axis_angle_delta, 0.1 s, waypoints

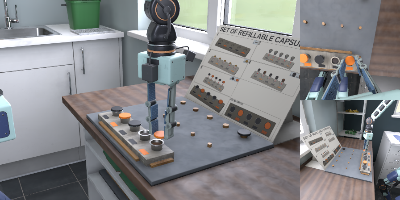R 414 -195 84, 1 0 -100, 26 -97 0, 34. Camera -34 -797 424, 53 77 -34, 82 -57 0

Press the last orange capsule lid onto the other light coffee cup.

position: -1.0 -0.1 -0.2; rotation: 0.23 0.24 0.94 0.3; gripper: 2.5
